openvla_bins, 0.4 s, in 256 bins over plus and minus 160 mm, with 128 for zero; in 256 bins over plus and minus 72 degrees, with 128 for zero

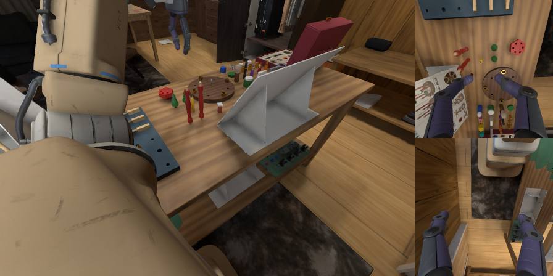R 370 191 134, 0 71 71, -57 -58 58, 126, tips 0 -74 146, 0 74 147. L -87 -303 547, 1 70 71, -55 -59 59, 40, tips 0 28 146, 0 -28 147. Base. Head 55 45. Camera 442, 0 -70 -71

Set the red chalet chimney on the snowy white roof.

128 128 128 128 128 128 255 128 128 128 128 128 128 128 128 128 128 128 128 80 128 128 128 128 128 128 135 128 128 128 128
